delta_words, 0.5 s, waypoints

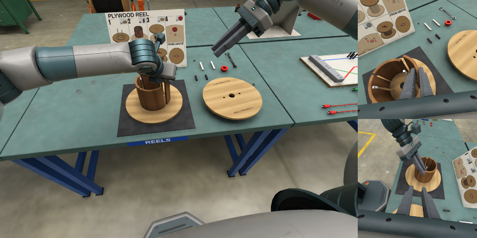R 134 302 543, -69 72 -8, -11 1 99, 24. L -49 436 549, 18 78 60, 96 -2 -26, 11. Base. Camera 1448, 0 79 61, 100 0 0

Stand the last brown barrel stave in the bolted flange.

R right 0 L left 12 down 11 near 1 tipaway 0 close 11 B500500500
